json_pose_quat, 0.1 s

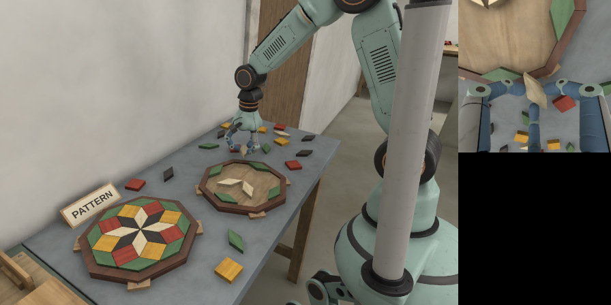R 405 59 54, 1 -1 -100, 96 -27 1, 33, tips 0 -24 132, 21 12 132, -22 12 132. Base. Camera -164 699 525, 62 -61 -49, -69 -72 3
{"arm": {"position": [0.405, 0.059, 0.054], "rotation": [0.006, 0.796, 0.605, 0.003], "gripper": 0.033, "thumb": [0.000, -0.024, 0.132], "index": [0.021, 0.012, 0.132], "middle": [-0.022, 0.012, 0.132]}, "base": [0.000, 0.000, 0.000]}

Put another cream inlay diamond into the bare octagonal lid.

{"arm": {"position": [0.371, 0.104, 0.049], "rotation": [0.001, 0.743, 0.669, 0.004], "gripper": 0.018, "thumb": [0.000, -0.022, 0.131], "index": [0.016, 0.010, 0.130], "middle": [-0.017, 0.011, 0.130]}}
